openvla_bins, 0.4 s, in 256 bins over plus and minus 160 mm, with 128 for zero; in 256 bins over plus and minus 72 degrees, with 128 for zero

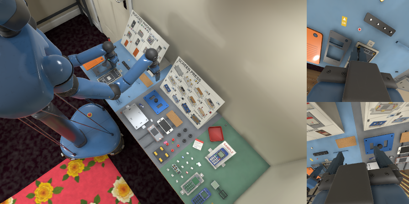R -4 -191 1424, 3 38 93, 61 72 -31, 94. L -301 -278 1596, 0 40 92, 81 54 -23, 8. Base. Camera 1407, 0 -40 -92

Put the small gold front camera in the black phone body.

128 128 128 128 128 128 255 133 154 132 128 138 151 22 128 128 128
